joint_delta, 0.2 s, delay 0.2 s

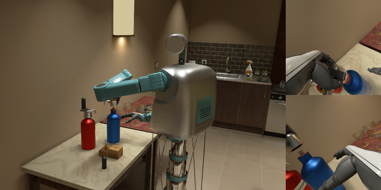R joints 42 16 -99 92 132 57 4, 423 100 1017, 39 89 -24, 92 -39 1, 96, tips 15 -12 123, 21 105 124, 4 106 125. L joints 73 41 -72 122 43 -104 89, 454 176 1164, 0 0 -100, -94 -33 0, 43, tips 16 -17 124, 25 -75 125, 6 -75 125. Torso joints 478. Base. Camera -866 1311 1668, 65 -71 -25, -73 -68 3

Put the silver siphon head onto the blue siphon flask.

R498477504468500493505500t500500500i499500500m499500500 L500500500499500500500485t505460487i497521495m500518494 B500500500
